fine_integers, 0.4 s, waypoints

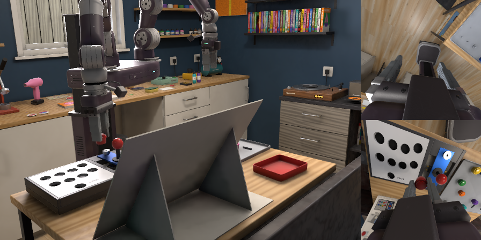R 286 -549 969, 1 0 -100, -10 100 0, 32. L 379 190 1087, 0 0 -100, 0 -100 0, 94. Base. Camera 886 -1358 1263, -38 89 -25, 92 39 -3
28602,-54895,96900,-1553,31244,1,3195,37938,18952,108715,-31408,3,28,9400,0,0,0

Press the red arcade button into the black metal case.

26457,-57361,91261,-1615,31321,-184,0,37935,18934,108719,-31395,1,26,9400,4,5,-1
